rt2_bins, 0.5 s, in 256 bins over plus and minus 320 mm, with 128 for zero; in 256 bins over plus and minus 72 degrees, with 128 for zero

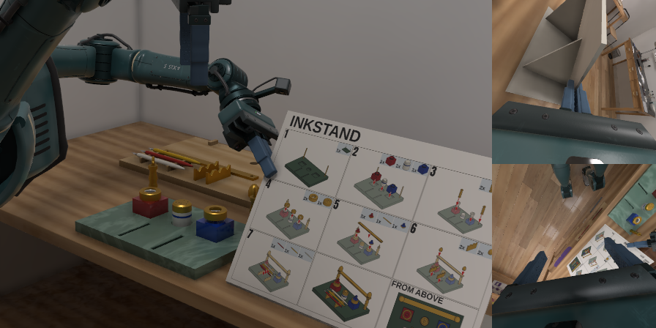R 332 -117 401, 0 0 -100, 0 100 0, 110. L 491 120 175, 25 -79 -56, -67 -56 49, 3. Base. Camera 213 -1132 613, 17 93 -32, 98 -17 3

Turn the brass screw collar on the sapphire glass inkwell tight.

0 128 128 128 128 128 128 0 132 123 128 128 128 128 255 128 128 128
